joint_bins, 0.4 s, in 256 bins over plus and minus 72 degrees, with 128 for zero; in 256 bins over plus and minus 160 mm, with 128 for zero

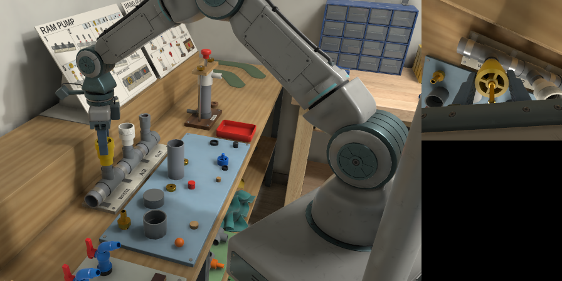R joints -12 49 16 78 -15 54 -28, 631 232 937, 1 1 -100, 87 -50 0, 47. Torso joints 563. Base. Camera -204 589 1433, 67 -57 -48, -64 -77 4

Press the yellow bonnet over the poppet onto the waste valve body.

128 128 128 128 128 128 128 134 129 128 128 128
